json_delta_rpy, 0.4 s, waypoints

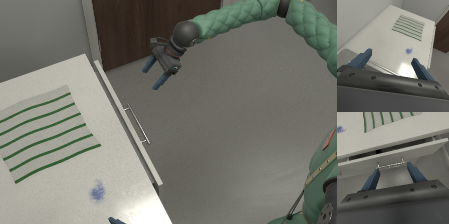R 769 -164 95, 45 46 -76, 71 -70 0, 75. L 680 476 247, 74 -34 -58, -46 -88 -7, 110. Camera 349 858 1491, 19 -53 -82, -94 -33 0

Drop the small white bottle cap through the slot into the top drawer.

{"done": true}
